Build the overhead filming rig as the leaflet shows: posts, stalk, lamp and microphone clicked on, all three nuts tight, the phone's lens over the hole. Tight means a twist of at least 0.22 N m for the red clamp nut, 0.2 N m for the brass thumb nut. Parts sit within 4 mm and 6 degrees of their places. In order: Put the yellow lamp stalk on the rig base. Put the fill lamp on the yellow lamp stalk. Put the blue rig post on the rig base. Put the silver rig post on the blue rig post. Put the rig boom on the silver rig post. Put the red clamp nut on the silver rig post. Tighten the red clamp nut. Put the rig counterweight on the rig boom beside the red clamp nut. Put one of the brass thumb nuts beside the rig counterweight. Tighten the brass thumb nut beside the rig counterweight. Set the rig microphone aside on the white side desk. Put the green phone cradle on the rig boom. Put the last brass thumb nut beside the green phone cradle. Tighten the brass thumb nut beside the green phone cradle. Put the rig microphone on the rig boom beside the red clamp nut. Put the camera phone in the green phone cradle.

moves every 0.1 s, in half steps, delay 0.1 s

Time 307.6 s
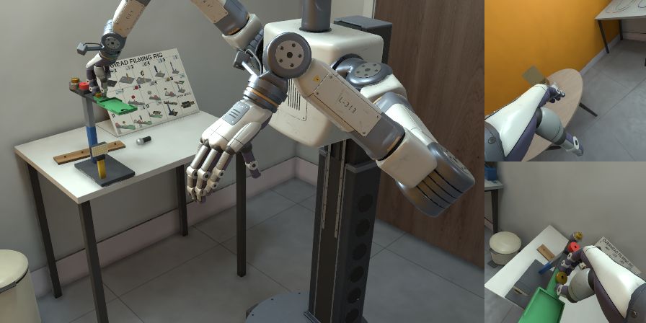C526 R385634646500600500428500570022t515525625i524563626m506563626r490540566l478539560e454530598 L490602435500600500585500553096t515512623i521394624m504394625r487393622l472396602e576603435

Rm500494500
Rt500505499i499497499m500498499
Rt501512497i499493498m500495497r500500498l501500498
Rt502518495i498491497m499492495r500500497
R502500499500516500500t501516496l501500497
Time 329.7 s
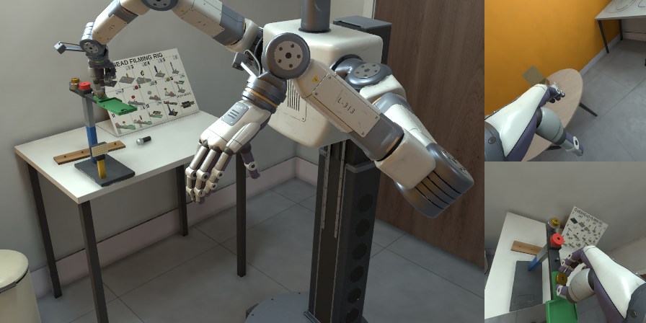C526 R385635646500600500484500599022t515525624i524562625m507562625r490540566l479539560e449544581 L489602434500600500585500553096t515512623i521394624m504394625r487393622l472396602e576603435

Rt501516496i499492498m499492497
R499500498500516500500r500500497l501500497
R500500500500544500500t501516495i499492497m500492496r500500497l501500498
R500498500500566500500i498492497m500491496l501501498
R500498500500574500500r500500497l500500498
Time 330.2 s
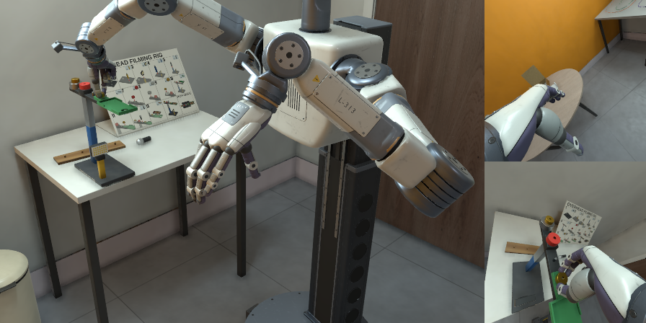C526 R385635645499600500502500600018t513528624i524561625m506561625r490540562l479539556e447547579 L489602434500600500585500553096t515512623i521394624m504394625r487393622l472396602e576603435

R502498499500576500500t506517495i498492497l500500498
R504498499500576500500t509519495i498491497m499489495r500501497l500500498
R504498499498564501500t511521494i498489497l500501498
R500498500498548501500t512521494i497489496r500501498
R498498501499532498500i497488496l500501499
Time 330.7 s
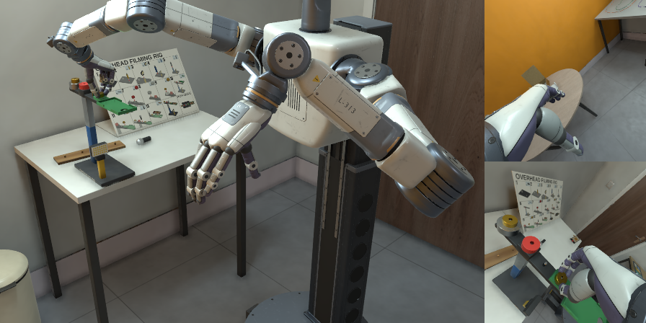C526 R385635645499600500559500581015t509530623i525560625m505560624r490541558l479540552e439559582 L489602434500600500585500553096t515512623i521394624m504394625r487393622l472396602e576603435

R498498501499526498500t514520494r499501498l500501499
R500500500500496500500
Rt517520494i497487495m500492497r500501499l500501499
hold
Rt517520493r500502499
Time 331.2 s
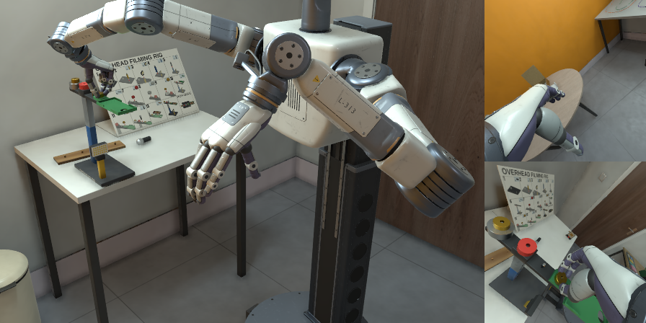C526 R385634645500600501563499577014t509530623i525561625m505558624r490542556l478542551e437561584 L490602434500600500585500553096t515512623i521394624m504394625r487393622l472396602e576603435

hold
Rt513516495i497489496m500495498r500501500
R499500503498504501500t505505499i499496499m500498499r500499500
R498498505498506501500t500499500i500501500m500501500
R498498505498508501500t500497500i500503500m500503500r500499500
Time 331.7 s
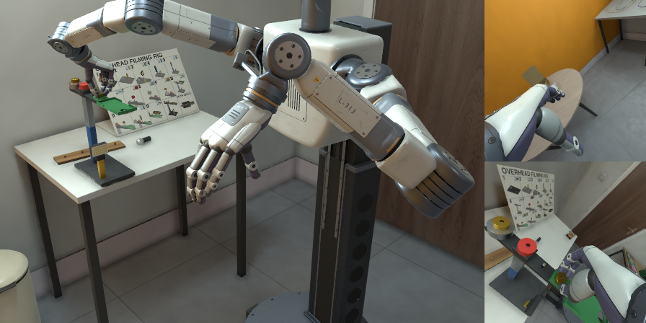C526 R385634645500600500564500577015t508530623i525561625m505558624r490542556l478542551e437561584 L489602434500600500585500553096t515512623i521394624m504394625r487393622l472396602e576603435

Rt501495500i500506500m500505500
R498500501500494500500t505494501i500508500m501509501r500498503l500498504
R498500501500480500500t508495501i499506500m501510501r500499506l500499503
R500500500500472500500t507498501i499503500m501506501r500499505l501498506
R500500500500470500500t504507500i499495500m501496500r500500507l501499506
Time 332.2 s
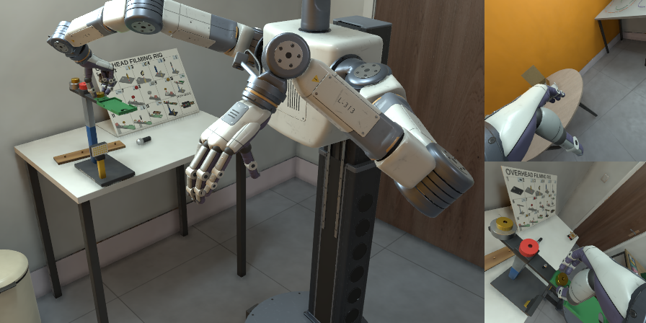C526 R385634646499600500560501580032t513522624i525569625m506569625r490540560l478541554e437560584 L489602435500600500585500553096t515512623i521394624m504394625r487393622l472396602e576603435

R500500500500470500500t501507500i499495500m500495500
R500500500500472500500t500506500i499495500m500495500
Rt500499500i500495500m500495500
R502500499500498500500i500495500m500495500
Ri500495500m500495500
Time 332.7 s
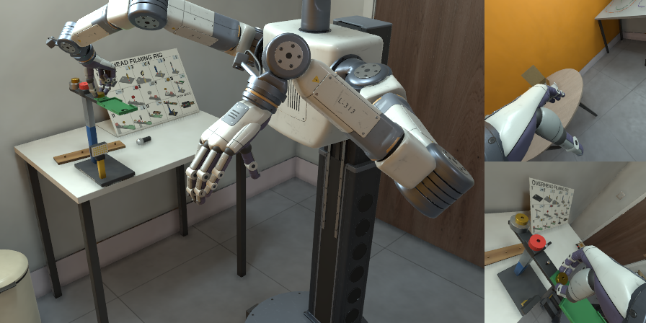C526 R385634646500600500543501590022t516526625i524562625m506563625r490540566l479539559e440557581 L489602434500600500585500553096t515512623i521394624m504394625r487393622l472396602e576603435

R500500500m500499500
Rt500516496i499494498m500494497r500500499l500500499
Rt502530490i498489495m499489494r500500497l500500497
Rt504539483i497483492m499483491
Rt503537484r500500497
R502498499500506500500i497482492m499482491r500500497l501501498
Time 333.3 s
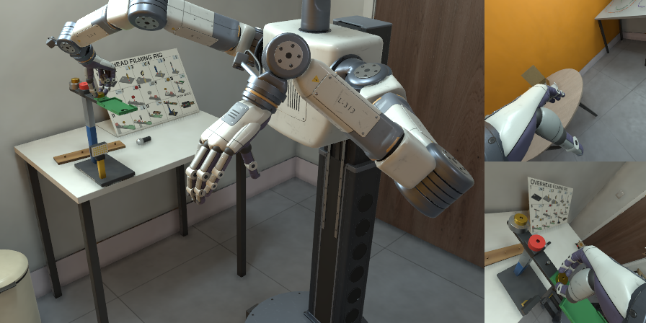C526 R385634646500600500544501590017t517528624i524560625m506561625r490540563l479540557e440557581 L489602434500600500585500553096t515512623i521394624m504394625r487393622l472396602e576603435

R502498499500518500500l501501498
R500498500500528500500i496482493r500500497l501501498
R502498499500534500500r500500497l500500498
R502498499500534500500
R504498499500534500500r500501498l500500498
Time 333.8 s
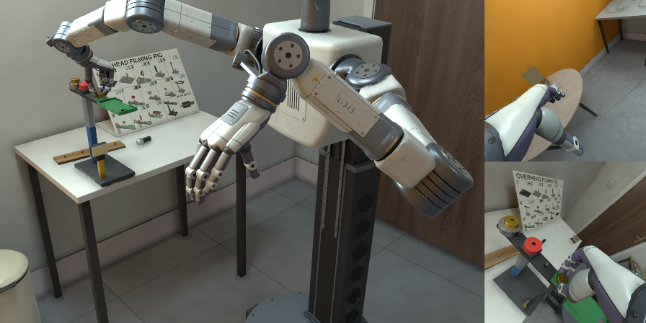C526 R384634646499600500558500582016t513529624i523559625m505561625r490540559l479541554e438560583 L489602435500600500585500553096t515512623i521394624m504394625r487393622l472396602e576603435

R506498498500530500500
R506498498499520498500t510536484i498484493m500480490r499501498l500501498
R505498496497514499500
R505498496498512501500
R505498496500512500500t512536484i497485493r500502499
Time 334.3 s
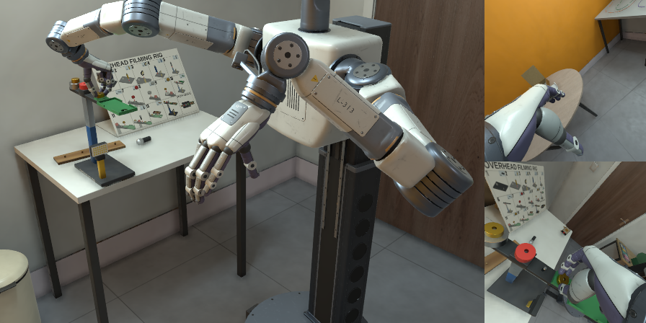C526 R384634646500600500573500568016t510529624i523557625m507562625r490541556l478541551e435563587 L489602435500600500585500553096t515512623i521394624m504394625r487393622l472396602e576603435

R506498498500512500500
R503498497500512500500t513536484m497479489
R505498496500514500500
R505498496500514500500t515537484i497486494
R504498499498512501500i497484493m503482491
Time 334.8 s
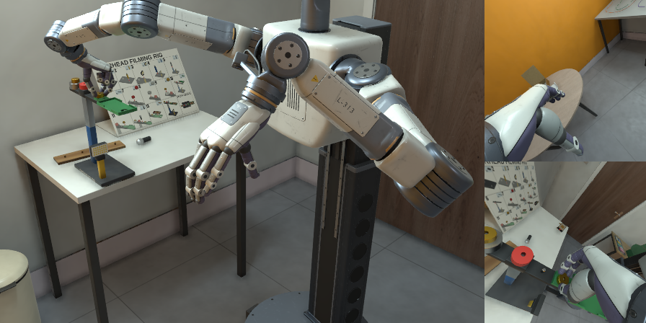C526 R385635646500600500579500561014t510529623i524557625m502560625r490543556l478541551e434564589 L489602435500600500585500553096t515512623i521394624m504394625r487393622l472396602e576603435

R504498499498512501500
R504498499500512500500
R504498500500514500500t514535484
R503498501500512500500i493483492
R503498501500512500500
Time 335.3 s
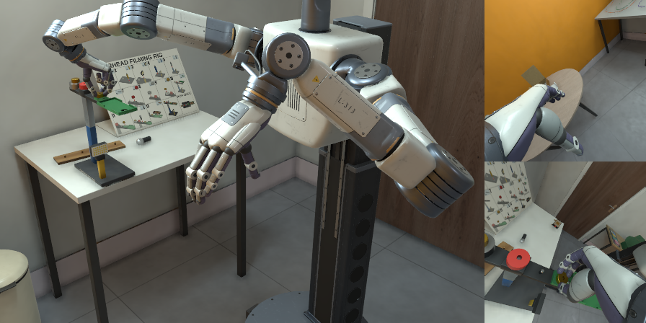C526 R385634645500600500585500553013t511530624i527557625m504560625r490543556l478541551e433565591 L489602434500600500585500553096t515512623i521394624m504394625r487393622l472396602e576603435

R503498501500512500500t516535484m501481490
R504498499500514500500
R504498499500514500500
R504498499500514500500
R502498499500498500500t517536483
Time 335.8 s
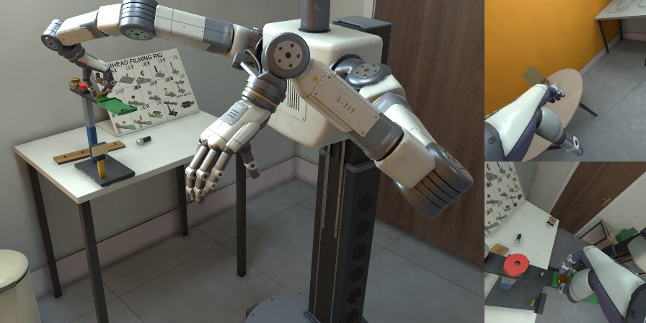C526 R385634646500600500589500545015t511529624i523558625m503561625r490543556l478541551e432566593 L489602435500600500585500553096t515512623i521394624m504394625r487393622l472396602e576603435

hold
hold
hold
hold
R502498499500494500500t510525491i498488495m502487494
R502498499500488500500t502506499i500497499m501497499
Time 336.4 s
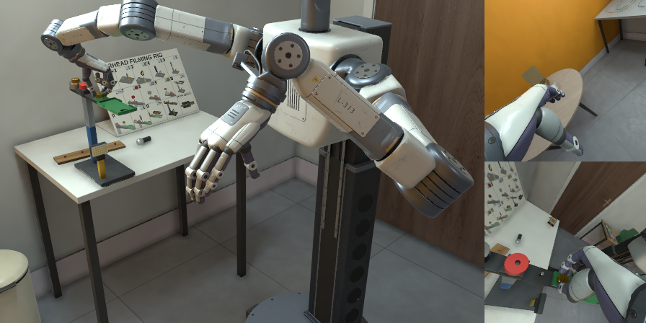C526 R385634646500600500588500547015t514529624i523559625m503561625r490543556l478541551e432566593 L489602434500600500585500553096t515512623i521394624m504394625r487393622l472396602e576603435

R502498499500490500500t499498500i500501500m500501500
Rt499496500i499503500m499503500
Rt500494500i500507500m499507500r500499501l500500501
Rt501495500i500510500m501510500r500498504l500500503
Rt501497500m502506500l500499503
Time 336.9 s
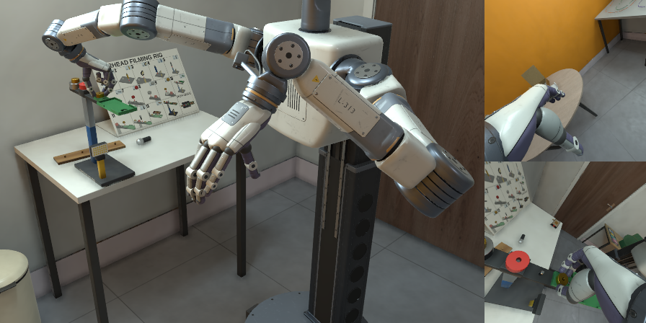C526 R385634646500600500585500552024t513525624i523563625m503564625r490543556l478541551e432566591 L489602434500600500585500553096t515512623i521394624m504394625r487393622l472396602e576603435

R499500498t501501500i500503500m503502500r500499507l501498505
R499486498t501496500i500506500m502505500r500499505l500499503
R500462500t501499500i500502500m501502500r500500504l500500503
R501442508504494500500t500497500i500504500m501504500r500500502l500500502
R505440519513486500500r500500502
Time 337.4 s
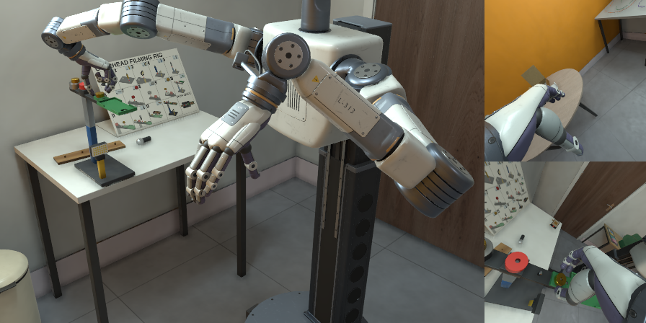C526 R385631645500600500585500552038t515520624i523573625m506573625r490540564l478540557e433564591 L489602434500600500585500553096t515512623i521394624m504394625r487393622l472396602e576603435

R509460535523474500500
R510488550532462501500l501500501
R510516560538454499500r500500501
R508530563540450500500
R509538565539448501500l500499501e517534443
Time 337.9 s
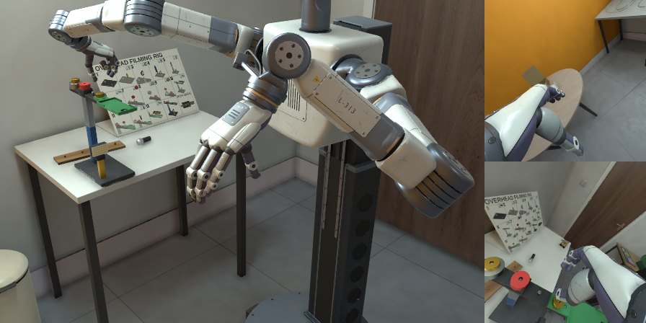C526 R386624656498598520570487570040t515519624i523575625m507575625r490540566l479540559e437563582 L489602434500600500585500553096t515512623i521394624m504394625r487393622l472396602e576603435

R511544564536446504500e515518460
R514556567531444503500e509512478
R517566568527442505500e498528488
R520576567523440504500e489548493
R522586566516438503500
